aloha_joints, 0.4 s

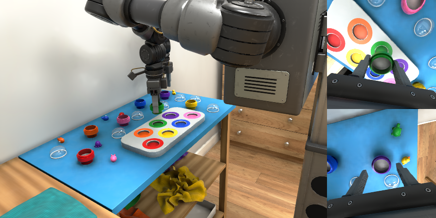R joints 97 21 -124 65 -63 19 -44, 641 -288 66, 1 0 -100, 0 -100 0, 72. L joints 103 -1 -116 99 -63 9 39, 468 16 98, 0 0 -100, 50 -87 0, 55. Torso joints 703. Base. Camera -100 757 475, 54 -75 -39, -82 -57 -6
[1.806, -0.010, -2.016, 1.736, -1.094, 0.160, 0.684, 0.50, 1.695, 0.375, -2.166, 1.131, -1.108, 0.324, -0.769, 0.66, 0.703, 0.000, 0.000, 0.000]

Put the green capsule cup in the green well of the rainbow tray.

[1.779, -0.016, -2.031, 1.720, -1.085, 0.139, 0.674, 0.46, 1.675, 0.370, -2.169, 1.114, -1.095, 0.319, -0.775, 0.66, 0.703, 0.000, 0.000, 0.000]
